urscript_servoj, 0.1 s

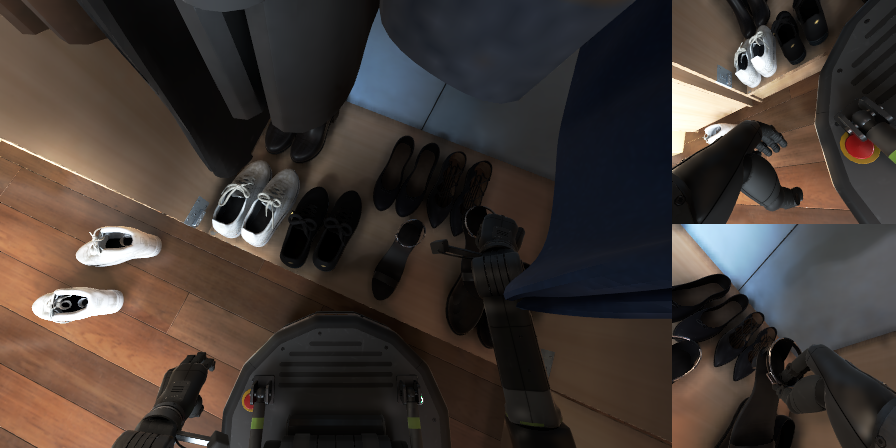R joints 6 12 -1 114 -23 -62 34, 432 -341 207, -5 -25 -97, 92 -39 6, 0, tips 14 46 122, 23 49 125, 6 51 123, -10 43 56, -22 42 51. L joints -40 12 4 122 -1 -34 8, 113 287 170, -33 12 -94, -94 1 33, 63, tips 15 -8 124, 21 -86 125, 4 -86 125, -13 -86 122, -27 -88 110. Torso joints 6. Base. Head 0 46. Camera 312 0 869, 23 0 -97, 0 -100 0
servoj([0.1077, 0.2160, -0.0211, 1.9944, -0.4043, -1.0740, 0.5898]) # right
rq_move(255) # right
set_thumb([0.014, 0.046, 0.122]) # right
set_index([0.023, 0.049, 0.125]) # right
set_middle([0.006, 0.051, 0.123]) # right
set_ring([-0.010, 0.043, 0.056]) # right
set_little([-0.022, 0.042, 0.051]) # right
servoj([-0.7047, 0.2087, 0.0684, 2.1301, -0.0225, -0.5999, 0.1455]) # left
rq_move(88) # left
set_thumb([0.015, -0.008, 0.124]) # left
set_index([0.021, -0.086, 0.125]) # left
set_middle([0.004, -0.086, 0.125]) # left
set_ring([-0.013, -0.086, 0.122]) # left
set_little([-0.027, -0.088, 0.110]) # left
set_torso([0.006])
set_base([0.000, 0.000, 0.0000])
set_head([-0.0017, 0.8040])

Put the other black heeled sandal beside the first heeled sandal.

servoj([0.0212, 0.2147, -0.1423, 2.0695, -0.5325, -1.0880, 0.7549]) # right
set_thumb([0.021, 0.078, 0.103]) # right
set_index([0.018, 0.031, 0.116]) # right
set_middle([0.005, 0.038, 0.115]) # right
set_little([-0.021, 0.042, 0.051]) # right
servoj([-0.7042, 0.2089, 0.0681, 2.1284, -0.0223, -0.5996, 0.1455]) # left
rq_move(87) # left
set_middle([0.004, -0.085, 0.125]) # left
set_little([-0.028, -0.090, 0.109]) # left
set_base([0.000, 0.000, 0.0002])
